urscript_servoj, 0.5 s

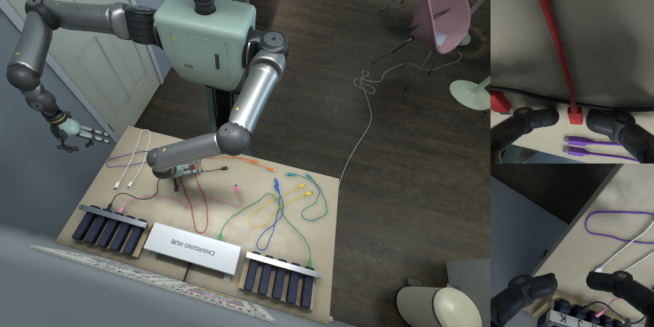R joints 111 83 -117 111 -69 3 -13, 467 -437 138, 19 16 -97, -65 76 0, 25, tips 0 -23 129, 23 103 129, 0 20 130, -23 103 129. L joints 85 -1 -116 79 -59 25 -72, 393 -79 3, -41 -13 -90, 43 -90 -6, 23, tips 0 22 129, 23 -104 128, 0 -20 131, -23 -103 129. Torso joints 770. Base. Camera 768 305 966, -46 -8 -89, -26 96 5
servoj([1.9398, 1.4520, -2.0507, 1.9296, -1.2037, 0.0521, -0.2331]) # right
rq_move(204) # right
set_thumb([0.000, -0.023, 0.129]) # right
set_index([0.023, 0.103, 0.129]) # right
set_middle([0.000, 0.020, 0.130]) # right
set_ring([-0.023, 0.103, 0.129]) # right
servoj([1.4811, -0.0139, -2.0312, 1.3799, -1.0264, 0.4301, -1.2486]) # left
rq_move(208) # left
set_thumb([0.000, 0.022, 0.129]) # left
set_index([0.023, -0.104, 0.128]) # left
set_middle([0.000, -0.020, 0.131]) # left
set_ring([-0.023, -0.103, 0.129]) # left
set_torso([0.770])
set_base([0.000, 0.000, 0.0000])

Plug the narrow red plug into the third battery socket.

servoj([1.4788, -0.0079, -2.0299, 1.3852, -1.0211, 0.4259, -1.2501]) # left
rq_move(239) # left
set_thumb([0.000, 0.015, 0.129]) # left
set_index([0.023, -0.103, 0.129]) # left
set_middle([0.000, -0.010, 0.131]) # left
set_ring([-0.023, -0.103, 0.128]) # left
set_base([0.000, 0.000, 0.0001])
